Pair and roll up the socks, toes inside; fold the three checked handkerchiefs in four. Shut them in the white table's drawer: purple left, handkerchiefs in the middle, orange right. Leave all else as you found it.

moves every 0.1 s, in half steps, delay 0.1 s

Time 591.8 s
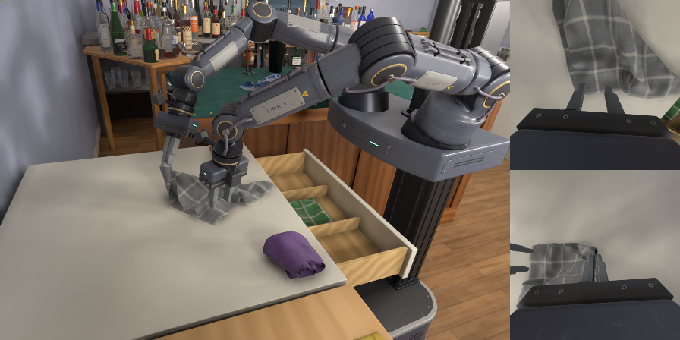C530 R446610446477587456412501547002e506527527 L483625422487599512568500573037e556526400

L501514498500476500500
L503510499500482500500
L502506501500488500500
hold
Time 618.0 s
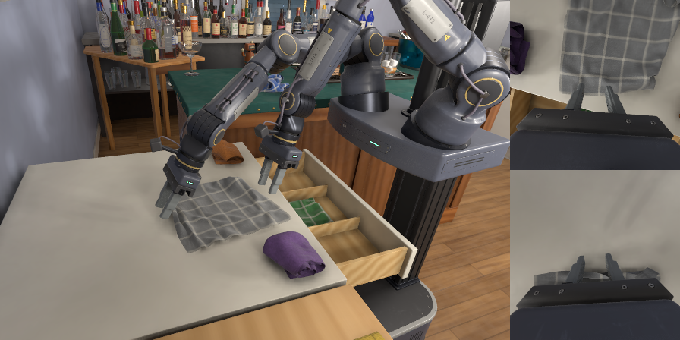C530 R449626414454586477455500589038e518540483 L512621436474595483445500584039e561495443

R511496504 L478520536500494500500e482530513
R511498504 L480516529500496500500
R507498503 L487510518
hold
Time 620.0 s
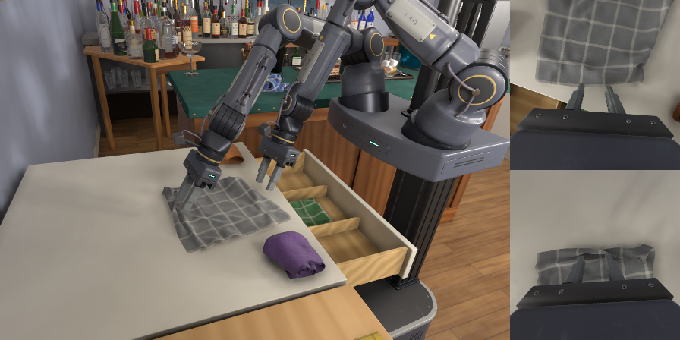C530 R460626419454586477455500589038e519527485 L512625446467591476442500581039e563500467

R502514501
R502506501 L502498501
hold
hold
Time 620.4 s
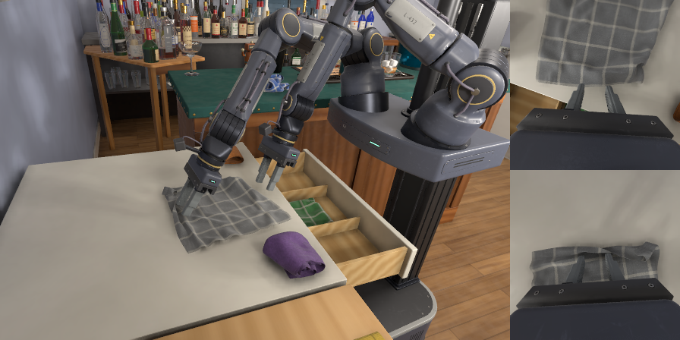C530 R460628419454586477455500589038e519528485 L512625446467591476442500581039e564500468

hold
hold
hold
L503500499
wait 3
R497500497
R489502494
R487502495
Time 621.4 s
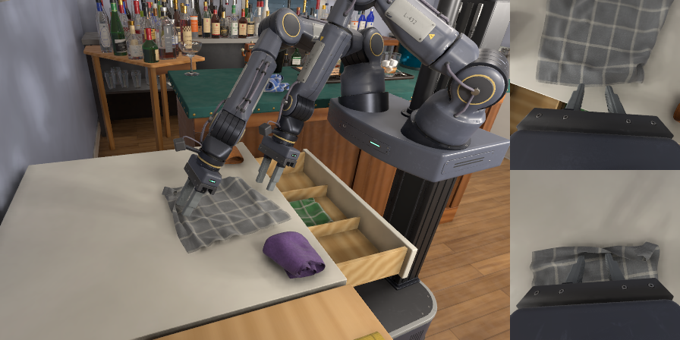C530 R460628419454586477455500589038e519529485 L512625446467591476442500581039e563500468

R489502496
R489504496
R491506495
R491504495
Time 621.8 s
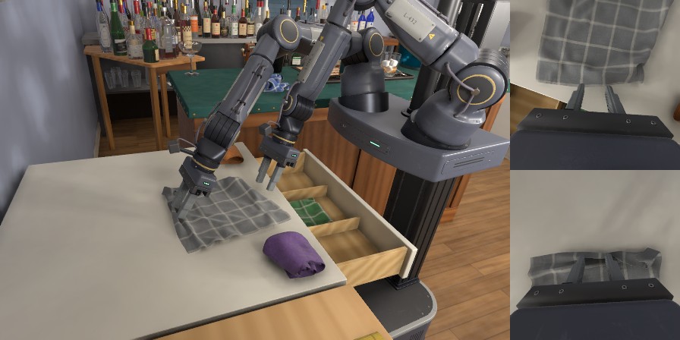C530 R457629417454586477455500589038e518534485 L512625446467591476442500581039e563500468

R491504495
R489504494
R489502494
R488500493
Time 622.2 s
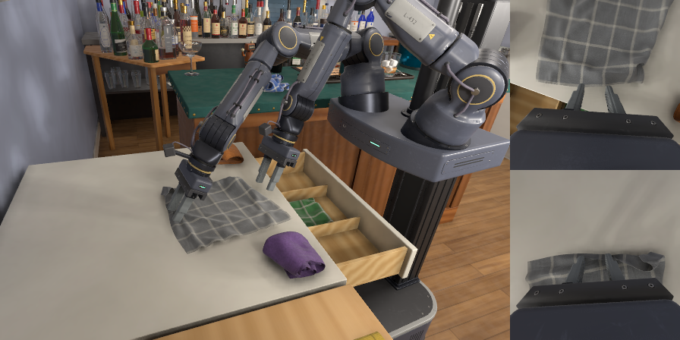C530 R454630416454586477455500589038e518538484 L512625446467591476442500581039e564500468

R487500495
R489498496
R489500494
R488500493
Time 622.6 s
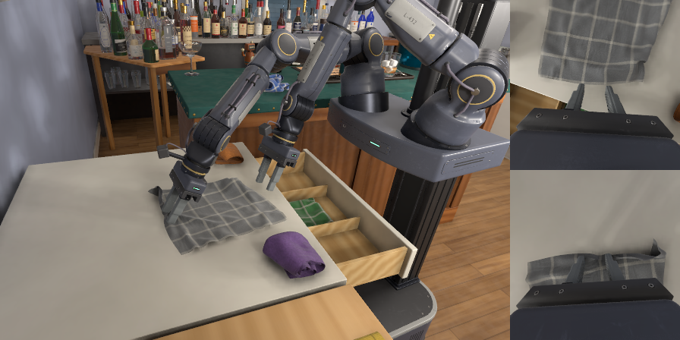C530 R451631415454586477455500589038e518542483 L512625446467591476442500581039e564500468

R489500494
hold
hold
R502500501
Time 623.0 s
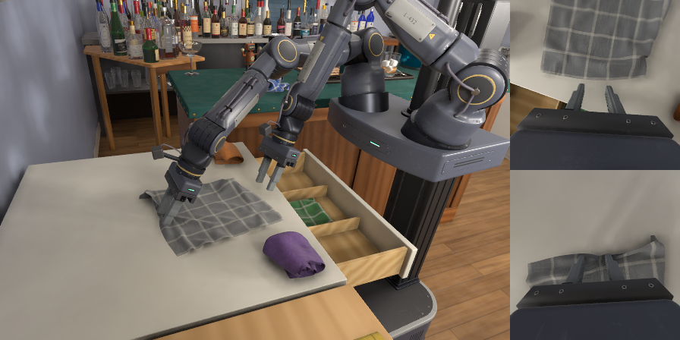C530 R449631414454586477455500589038e519545483 L512625446467591476442500581039e563500468

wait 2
R504490501 L491500496504500495500
R506482502 L480500490507500492500
R504476501 L473498486508500490500
R504478501 L478498490508500490500
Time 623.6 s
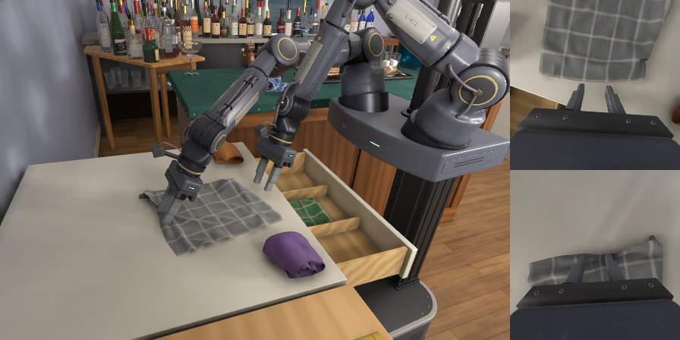C530 R449629414454586477455500589038e518542483 L509625445471593479442500581039e559500454

R504484501 L488496493505500493500
L496498499
hold
hold
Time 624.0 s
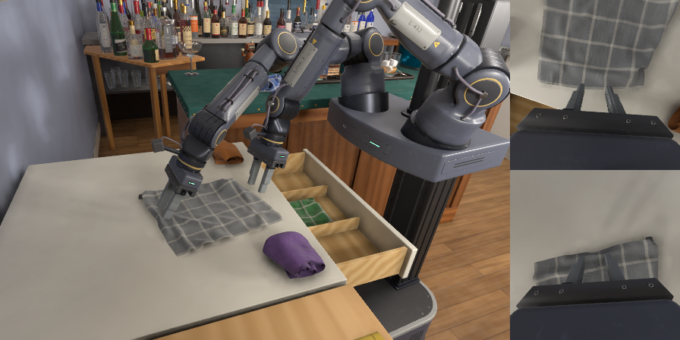C530 R449626414454586477455500589038e518540483 L507625443475595482442500581039e558500447

R496502499499496502500 L496506500495500509500
R489504496497494503500 L487510499489500517500
R487504495497492503500 L485512501487500518500
R488502493498492506500 L485510501487500517500
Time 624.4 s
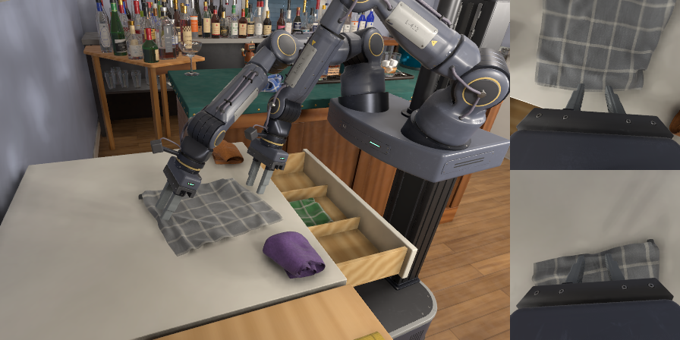C530 R448627413454585475453500588038e518543484 L505627443468592477442500581039e559503461

R495502496 L489506500491500512500
hold
R502498501
hold
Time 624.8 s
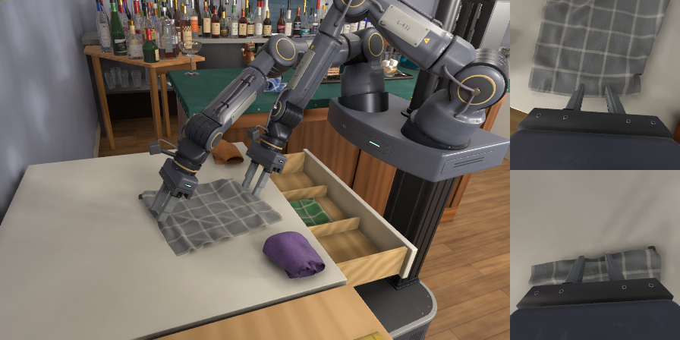C530 R446628412453584473450500587038e518544484 L502628443462588472442500581039e560507470

hold
R503504499 L503504499
R503510499 L503510499
R504514501 L502514501
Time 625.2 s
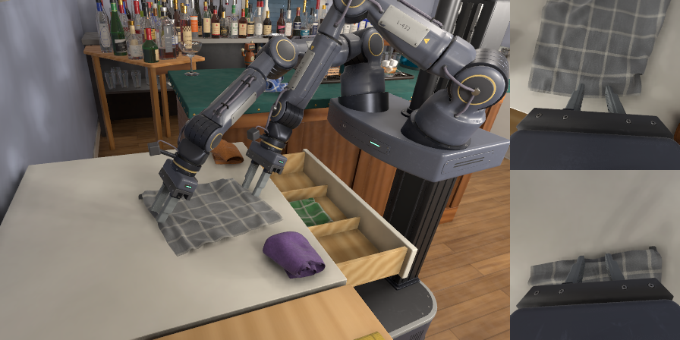C530 R446629412453584473450500587038e518545484 L503629443462588472442500581039e560507470

R504512501 L502512501
R502506501 L502506501
R504502501 L504502501500500500497
hold
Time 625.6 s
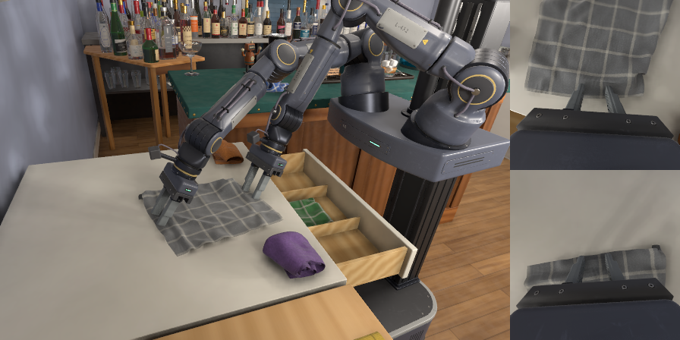C530 R446631412452584473450500587038e519547483 L502631443462588472441500581039e560509471

hold
L503502499500500500509
hold
hold
